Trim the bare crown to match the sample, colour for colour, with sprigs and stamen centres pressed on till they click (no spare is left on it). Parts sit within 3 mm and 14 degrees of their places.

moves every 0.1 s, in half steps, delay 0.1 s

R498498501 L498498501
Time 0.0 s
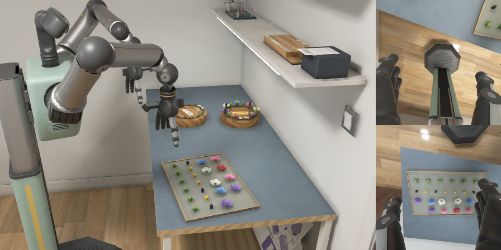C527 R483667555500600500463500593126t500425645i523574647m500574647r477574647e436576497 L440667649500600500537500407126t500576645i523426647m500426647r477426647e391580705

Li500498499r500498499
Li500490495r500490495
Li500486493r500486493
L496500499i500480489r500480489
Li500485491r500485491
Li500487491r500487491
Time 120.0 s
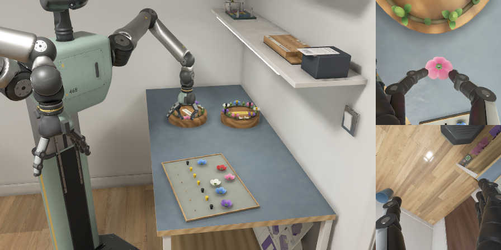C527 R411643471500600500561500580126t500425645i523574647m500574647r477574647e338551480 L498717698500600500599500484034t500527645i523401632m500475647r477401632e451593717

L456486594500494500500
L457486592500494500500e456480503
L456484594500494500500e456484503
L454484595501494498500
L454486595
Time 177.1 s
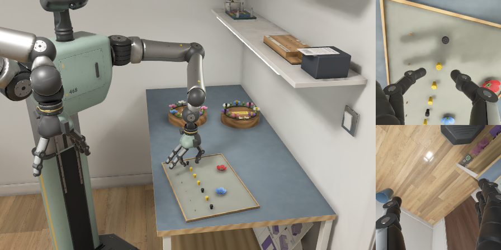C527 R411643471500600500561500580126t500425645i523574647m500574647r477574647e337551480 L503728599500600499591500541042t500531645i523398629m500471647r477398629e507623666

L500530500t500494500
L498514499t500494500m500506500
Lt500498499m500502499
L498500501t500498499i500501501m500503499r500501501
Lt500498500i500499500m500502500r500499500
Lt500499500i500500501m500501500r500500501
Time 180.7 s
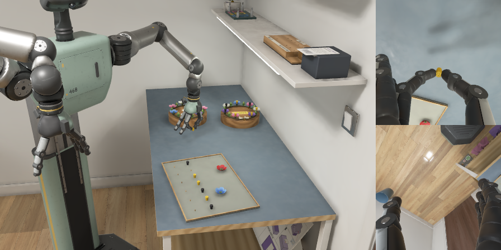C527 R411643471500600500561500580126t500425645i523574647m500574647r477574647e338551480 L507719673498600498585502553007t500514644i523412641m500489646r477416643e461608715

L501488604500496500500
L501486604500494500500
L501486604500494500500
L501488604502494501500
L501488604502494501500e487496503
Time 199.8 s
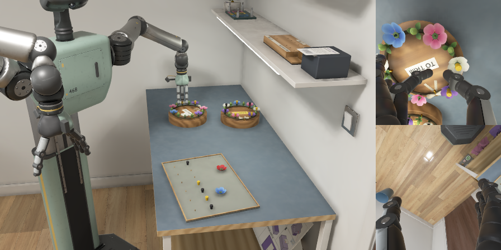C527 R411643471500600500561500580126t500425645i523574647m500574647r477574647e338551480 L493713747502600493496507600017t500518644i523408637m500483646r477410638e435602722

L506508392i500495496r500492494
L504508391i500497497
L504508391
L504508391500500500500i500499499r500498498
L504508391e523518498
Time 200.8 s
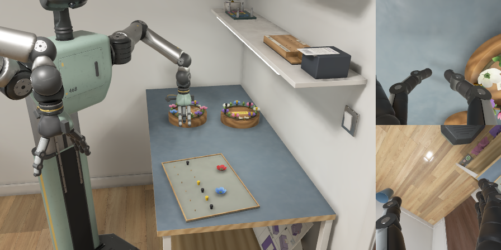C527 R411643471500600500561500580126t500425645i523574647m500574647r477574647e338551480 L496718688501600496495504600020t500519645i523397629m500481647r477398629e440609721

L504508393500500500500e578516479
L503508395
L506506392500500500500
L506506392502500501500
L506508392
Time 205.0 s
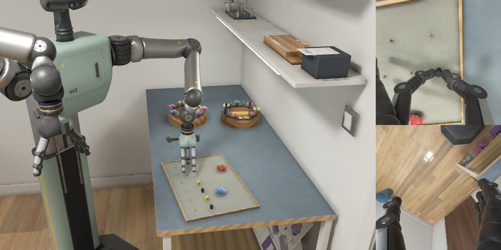C527 R411643471500600500561500580126t500425645i523574647m500574647r477574647e337551480 L500734612500600499494501600007t500514645i523402633m500489646r477401632e503620674

L497476503i500506505r500506505
L496466515500494500500i500507505r500507505
L494462531500488500500r500507504
L487470563500486500500r500507504
L482478590500484500500i500503502r500507504
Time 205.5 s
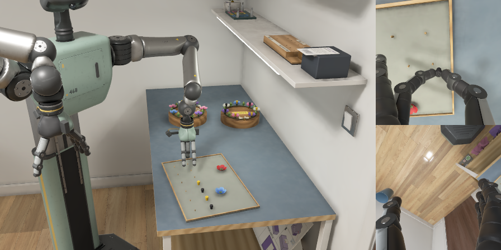C527 R411643471500600500561500580126t500425645i523574647m500574647r477574647e337551480 L499727617500600499488501599007t500514645i523411640m500489646r477411639e500617680

L479484602498482499500i500503502r500507504
L481488603498482499500r500507504
L481488601500482500500
L480488598500484500500i500500499r500504502
L479488600500484500500e390492564
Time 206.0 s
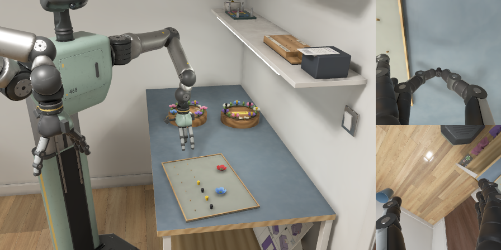C527 R411643471500600500561500580126t500425645i523574647m500574647r477574647e337551480 L495723645501600498472502596007t500514645i523414642m500489646r477420644e478614705

L479488600500482500500i500501500
L479488600500482500500i500505503
L478488604500482500500
L481488603501482498500e401484523
L481488601501482498500e411490515
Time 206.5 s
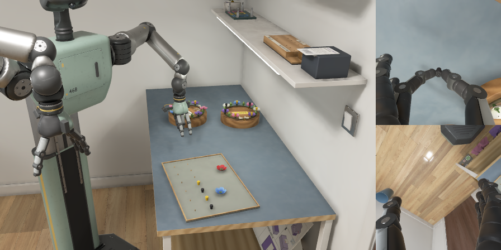C527 R411643471500600500561500580126t500425645i523574647m500574647r477574647e338551480 L490720674501600497456503590007t500514645i523419644m500489646r477422645e448610720

L480488598498482499500e417488509
L479488600500482500500e431482504
L481488601501484498500e440480500
L481488601501484498500e447486498
L481488601500482500500e459490497
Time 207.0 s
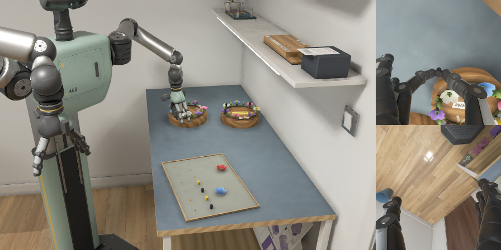C527 R411643471500600500561500580126t500425645i523574647m500574647r477574647e338551480 L486717702503600497442504581007t500514645i523420645m500489646r477422645e426606722

L479488602500482500500e466488497
L479488600500482500500e474490497
L479488600501482498500
L481488601501482498500
L482490599500484500500
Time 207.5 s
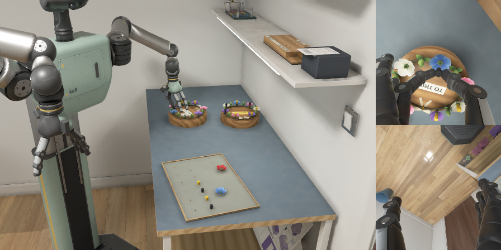C527 R411643471500600500561500580126t500425645i523574647m500574647r477574647e338551480 L481714730504600497429505570007t500514645i523420645m500489646r477422645e417603722

L485498581500486500500
L488506559501488498500
L492512529
L496514507
hold
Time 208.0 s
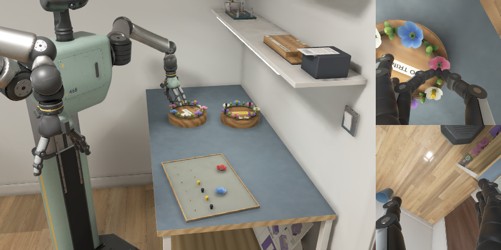C527 R411643471500600500561500580126t500425645i523574647m500574647r477574647e338551480 L479716747505600496422506562007t500514645i523420645m500489646r477422645e418604722

L499502498
hold
L498498499
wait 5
L499502498499500502500
L498504499
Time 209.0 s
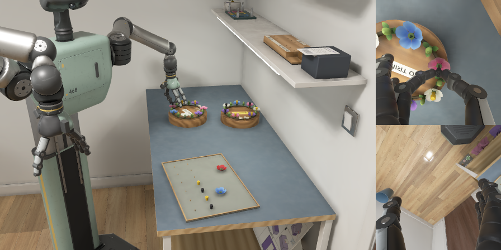C527 R411643471500600500561500580126t500425645i523574647m500574647r477574647e338551480 L479716746505600497422505563007t500514645i523420645m500489646r477422645e418604722

L498506499498500501500
L498508499
hold
L496500499
hold
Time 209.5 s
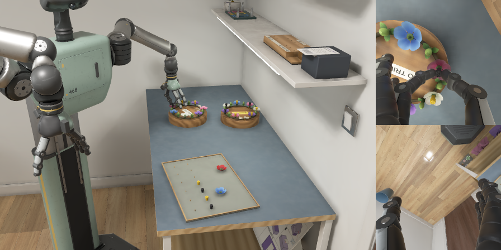C527 R411643471500600500561500580126t500425645i523574647m500574647r477574647e338551480 L479718746503600496422505562007t500514645i523420645m500489646r477422645e420605722

hold
L498500499t500489495i500499499m500515493r500499499
L498504499t500483492i500498498m500525487r500497499
L498506499t500478489i500499499m500531482r500498499
L498508499499500498500i500502501r500501500
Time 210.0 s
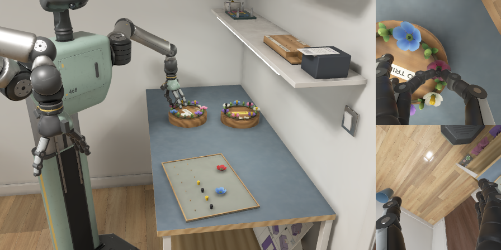C527 R411643471500600500561500580126t500425645i523574647m500574647r477574647e338551480 L479719746503600496422505563006t500513644i523419644m500489646r477421645e420606722

L498510499t500479489m500532481
L496512499i500503501
L496514499
hold
L498512499498500499500
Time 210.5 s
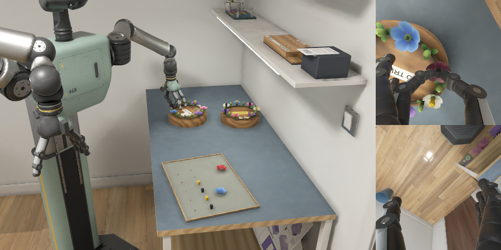C527 R411643471500600500561500580126t500425645i523574647m500574647r477574647e338551480 L479720746505600495422507562005t500512644i523422645m500489646r477422645e420607722

hold
hold
L498502499t500486494m500524489
L498494499t500496498m500508497
L498494499t500501500m500501500
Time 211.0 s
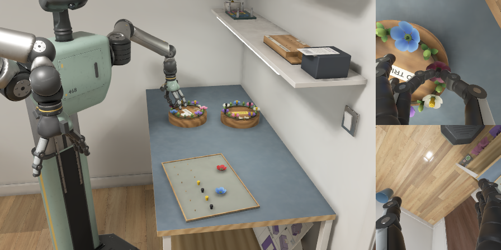C527 R411643471500600500561500580126t500425645i523574647m500574647r477574647e338551480 L479720746505600495422507562006t500512644i523422645m500488646r477422645e420607722

L498492499m500499500
L496482499t500500499
L497470495t500500499m500499499e488488499
L500466484502504501500t500503500i500498499m500497500r500498499e486486498
L505470464502512501500t500505501i500488494m500495500r500488494
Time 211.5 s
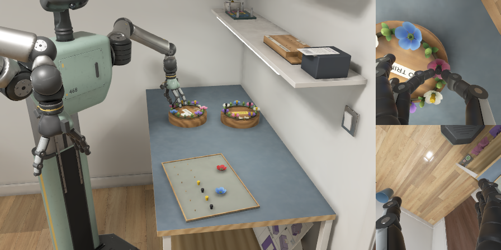C527 R411643471500600500561500580126t500425645i523574647m500574647r477574647e338551480 L479716746505600495422507562009t500513644i523422645m500487646r477422645e418605722

L511482435500516500500t500505501i500483491r500483491
L518496412500516500500t500504501i500486492
L519502399499516502500i500488491r500488491
L519504397499518502500m500499500r500494495
L519506397500518500500i500493494e518510503
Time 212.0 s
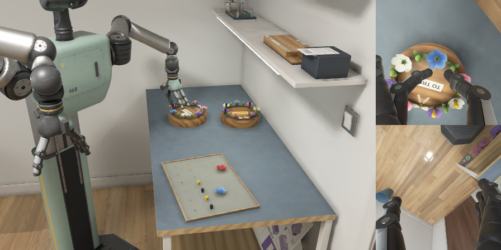C527 R411643471500600500561500580126t500425645i523574647m500574647r477574647e338551480 L482713727503600495431506572019t500519645i523405635m500482646r477404635e417602722

L521508400500516500500t500501500r500494494e526518503
L519508399500516500500e534516503
L519506399500518500500r500494494e543512503
L519504399500518500500r500496496e556514500
L521506400500518500500e565516499
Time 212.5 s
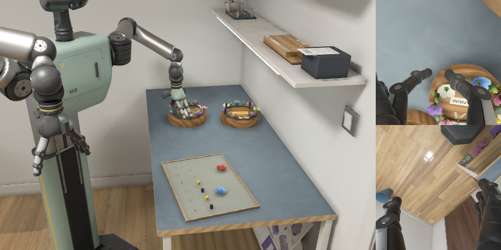C527 R411643471500600500561500580126t500425645i523574647m500574647r477574647e338551480 L487715699502600495444505583020t500520645i523398630m500482646r477402633e426605722

L519508399500516500500e574514495
L519506399502516501500e581516491
L518506401502518501500r500494494e591520485
L518506401500518500500
L519506397500518500500r500496496
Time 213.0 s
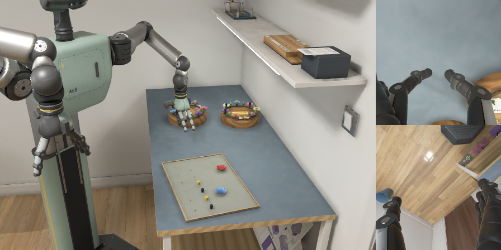C527 R411643471500600500561500580126t500425645i523574647m500574647r477574647e338551480 L493717671501600497459503591020t500520645i523398630m500482646r477402633e447610720

L519506399500516500500r500496496
L519506399500516500500
L519506399500518500500r500496496
L519506399500518500500
L518506401500516500500
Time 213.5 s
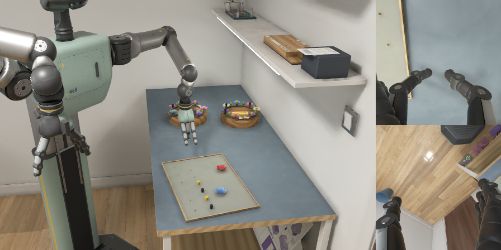C527 R411643471500600500561500580126t500425645i523574647m500574647r477574647e338551480 L498719643500600497474503597020t500520645i523398630m500482646r477402633e477613706

L518506401500516500500
L519506399501518498500r500496496
L518506401501518498500e572508401
L519504399500518500500e565502395
L519504397500516500500
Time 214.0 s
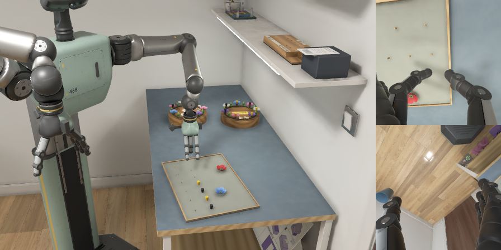C527 R411643471500600500561500580126t500425645i523574647m500574647r477574647e338551480 L503722615500600498491502600020t500520645i523398630m500482646r477402633e500616681

L519506399500516500500r500496496
L518506401501518498500
L518506403501518498500
L518506410500516500500
L515508419500516500500r500496496e513504412
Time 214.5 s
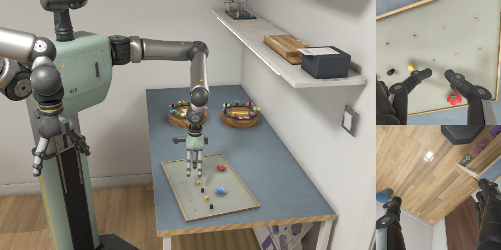C527 R411643471500600500561500580126t500425645i523574647m500574647r477574647e337551480 L508724587500600499507501600020t500520645i523398630m500482646r477402634e511618653

L511514443501514498500e507504436
L507518467499512498500e503506459
L501514488e501506482
Le500504494
L499498502500500500500r500496496
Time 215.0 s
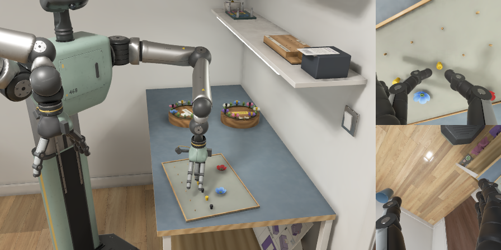C527 R411643470500600500561500580126t500425645i523574647m500574647r477574647e337551480 L511728572500600499518501598020t500520645i523398630m500482646r477403634e513620638

L499498502
L498504501
L499520502
L499534502r500496497
L499528504
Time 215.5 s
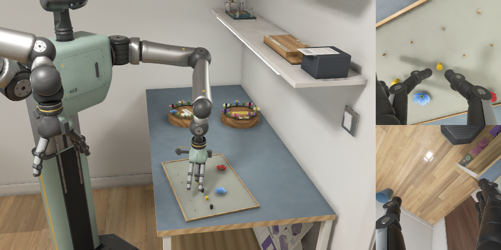C527 R411643471500600500561500580126t500425645i523574647m500574647r477574647e337551480 L511730572500600500518500598020t500520645i523398630m500482646r477403634e512621637

L499514504
Lr500496496
hold
Lr500496497
Lr500498498
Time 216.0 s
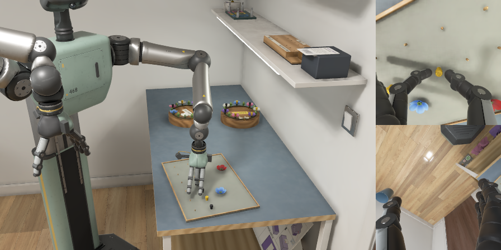C527 R411643471500600500561500580126t500425645i523574647m500574647r477574647e337551480 L511734573500600500518500598020t500520645i523398630m500482646r477401632e512624636

Lr500497497
hold
L499500502
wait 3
L499498502t500497500m500503500
Lt500495500m500505500
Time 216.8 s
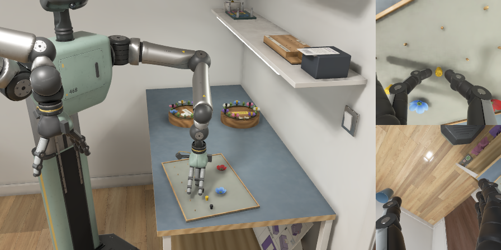C527 R411643471500600500561500580126t500425645i523574647m500574647r477574647e337551480 L511734573500600500518500598020t500520645i523398630m500482646r477398629e512624636

hold
Lt500495500m500505500
Lt500495500m500505500
Lt500499499m500502499
Lt500496498i500502502m500507497r500502502
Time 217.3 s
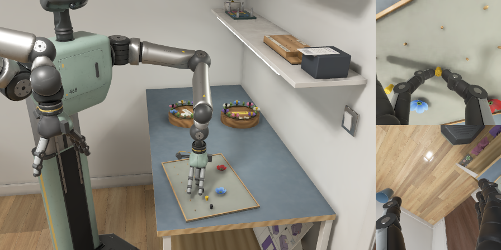C527 R411643471500600500561500580126t500425645i523574647m500574647r477574647e337551480 L511734573500600499518500598009t500514645i523398630m500487647r477398629e512624636

Lt500494497i500506505m500511495r500506505
L498494501t500492497m500512495
L498482501i500506505r500506505
L497470510i500506505r500506505
L494464523i500507505r500507505
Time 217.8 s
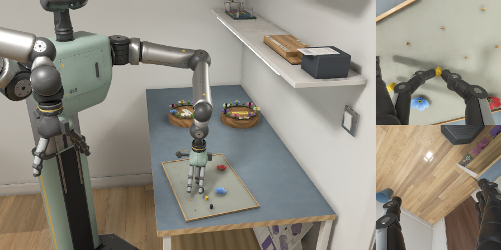C527 R411643471500600500561500580126t500425645i523574647m500574647r477574647e337551480 L511732573500600499518501598007t500514644i523404635m500488646r477404635e512623637

L489466549i500507505r500507505
L483474578r500507504
L478484596i500504503r500507504
L477488601498500501500e476488597
L477490601i500501500r500506503e470484596
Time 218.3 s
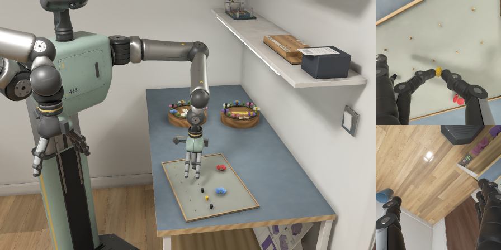C527 R411643471500600500561500580126t500425645i523574647m500574647r477574647e337551480 L508725591500600499518501598007t500514644i523412641m500488646r477414641e511619654

L477490601
L476490599i500498499r500505502
L476488599
L477490601500500500500
L477490601
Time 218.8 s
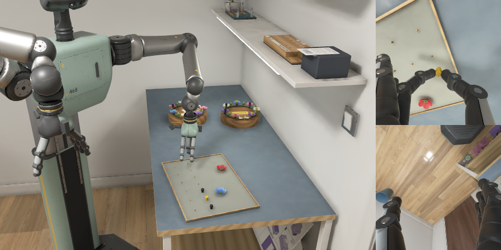C527 R411643471500600500561500580126t500425645i523574647m500574647r477574647e337551480 L502722619500600498518502598007t500514644i523414642m500488646r477421644e499615683

L475490601
L476490599500500500500
L477490600
L477490600e397496568
L476490597499500502500
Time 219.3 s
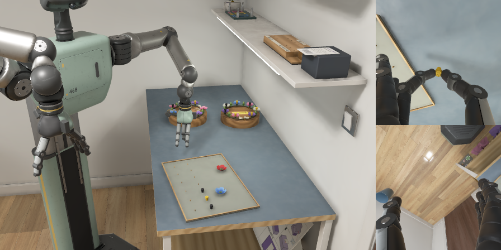C527 R411643471500600500561500580126t500425645i523574647m500574647r477574647e338551480 L497720648500600498518502598007t500513644i523413641m500488646r477421645e475613707

L476490597
L477490601500500500500
L476490599
L478488598e407486521
L478490598500498500500e415486515
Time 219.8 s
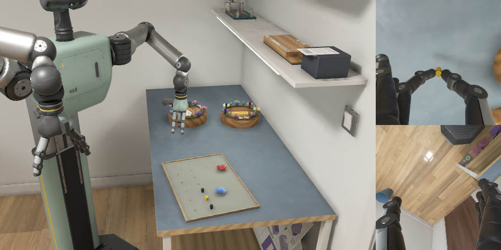C527 R411643471500600500561500580126t500425645i523574647m500574647r477574647e338551480 L491717675500600497519503598007t500513644i523413641m500488646r477421645e446610720

L477490600e423486508
L475490601500500500500
L476490599
L477488600
L477490600500500500500e461486498
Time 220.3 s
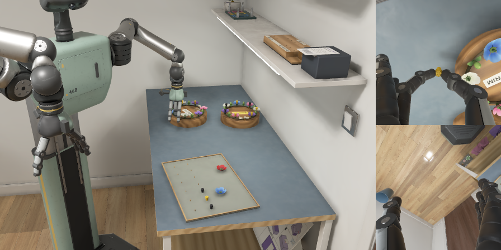C527 R411643471500600500561500580126t500425645i523574647m500574647r477574647e338551480 L486715703500600496518504598007t500513644i523413641m500488646r477421645e426605722

L478490598
L479494587
L481504570
L489512542500498500500
L495514517
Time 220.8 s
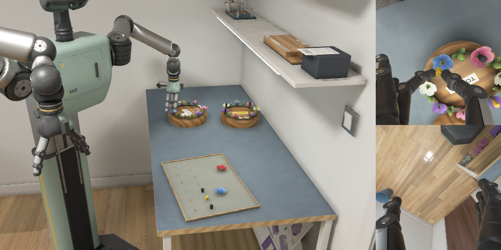C527 R411643471500600500561500580126t500425645i523574647m500574647r477574647e338551480 L481714726499600496518504598007t500513644i523413641m500488646r477421645e420602722

L499512502
hold
hold
L496498499
hold
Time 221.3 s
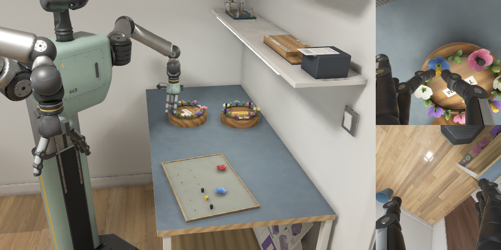C527 R411643471500600500561500580126t500425645i523574647m500574647r477574647e338551480 L481717727499600496517504598007t500513644i523413641m500488646r477421645e421603722

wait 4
L499500498
L499504498
L498508499
L498508499
L498504499
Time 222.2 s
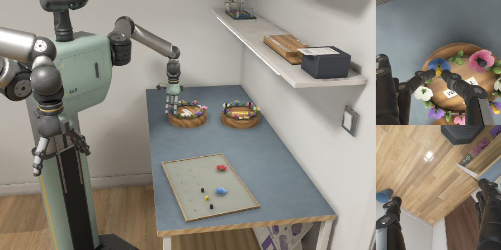C527 R411643471500600500561500580126t500425645i523574647m500574647r477574647e338551480 L481718727500600496517504598007t500513644i523413641m500488646r477421645e421603722

hold
hold
L498500499t500490496i500498498m500514494
L498504499t500484492i500497498m500524487r500498499
L498508499t500479489m500531482r500499500
L498510501498502501500i500497498
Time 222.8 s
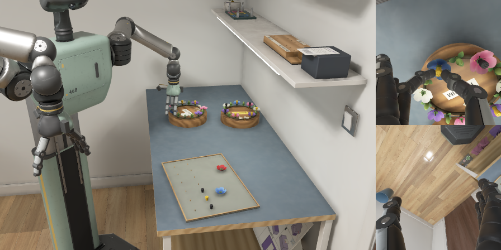C527 R411643471500600500561500580126t500425645i523574647m500574647r477574647e338551480 L481719727499600496517504598006t500513644i523413642m500489646r477421644e422604722

L498510501t500480490i500499499r500501501
L498512501r500502501e504512501
L496514501m500531482e502512501
L496514501e502508501
Le500508500
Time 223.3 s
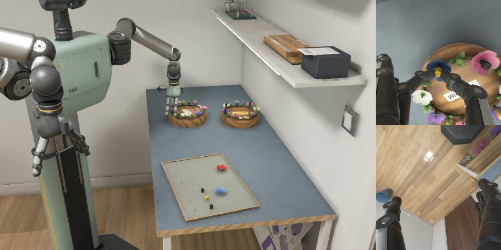C527 R411643471500600500561500580126t500425645i523574647m500574647r477574647e338551480 L482721727499600495518505598005t500512643i523415642m500489645r477421645e423605722

L498500501
hold
hold
hold
hold
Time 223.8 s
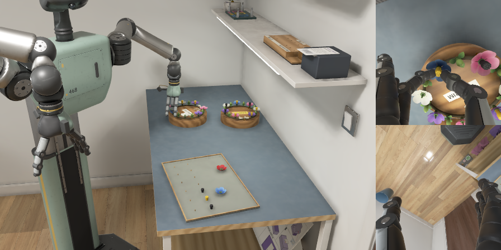C527 R411643471500600500561500580126t500425645i523574647m500574647r477574647e338551480 L482720727499600495518506598005t500512643i523415643m500489645r477422645e423605722

hold
L496502499t500489495i500498499m500518492
L496498499t500499500i500499500m500502500
L496496501t500501500m500499500
L498494501
L498484499t500500499i500501500m500500499
L497474495t500501499i500501501m500500499
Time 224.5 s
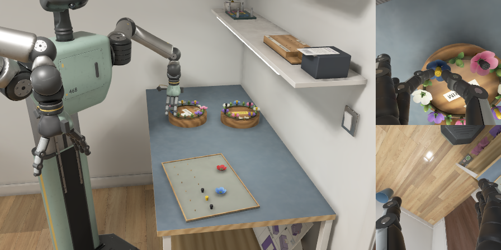C527 R411643471500600500561500580126t500425645i523574647m500574647r477574647e338551480 L481720727499600495518506598010t500514644i523415643m500486646r477422645e422605722

L501468482t500504500i500498499m500497500r500496498
L505468464t500505501i500489493m500496501r500486492
L514480433m500496501r500484491
L519496408502498501500t500503501i500488490m500497501r500485490
L522504396r500488491e528518503
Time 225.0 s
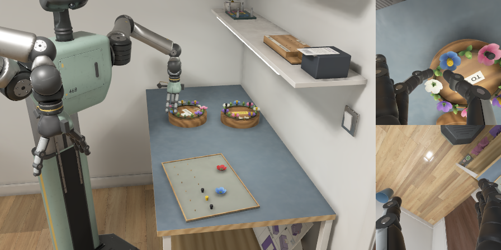C527 R411643471500600500561500580126t500425645i523574647m500574647r477574647e338551480 L483713719499600495518505598016t500518644i523408638m500484646r477410639e421602722

L522506394501500498500i500493494e537522502
L521508398r500495496e548520500
L520508396500500500500t500501500i500494495r500497498e556520500
L519506397i500494494e572520494
L522506396500500500500i500496496e581522491
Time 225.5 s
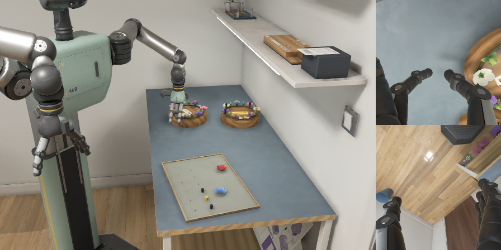C527 R411643471500600500561500580126t500425645i523574647m500574647r477574647e338551480 L489715690499600496517504598019t500519644i523401633m500482647r477398630e433607722

L522506396i500497497r500499499
L520508396501500498500i500498498r500498498
L522506396
L522506396500500500500
L519506397
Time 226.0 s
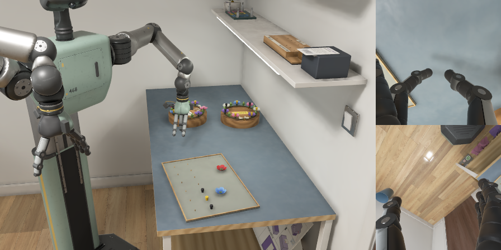C527 R411643471500600500561500580126t500425645i523574647m500574647r477574647e338551480 L495717661500600497517503598020t500520644i523401632m500482647r477399631e458611716

L519506397500500500500i500497498
L520506396
L522506396501500498500i500496496
L522506396i500498498
L522506396500500500500e588502397
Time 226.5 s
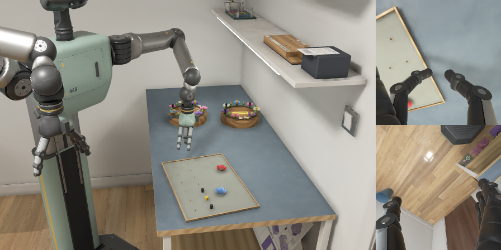C527 R411643471500600500561500580126t500425645i523574647m500574647r477574647e338551480 L500719632500600498517502599020t500520644i523399631m500482647r477399631e487614698

L521506398e576500394
L524504397501500498500e564508393
L519508397e554512392
L520508396e545506392
L521504398501500498500e535510391
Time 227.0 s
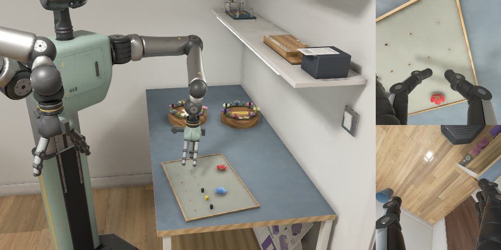C527 R411643471500600500561500579126t500425645i523574647m500574647r477574647e338550480 L506722603500600499517501599020t500520644i523398629m500482647r477399631e506616669

L522504396e528512389
L521508398500500500500e520508396
L521506400
L519506406
L516508417501500498500
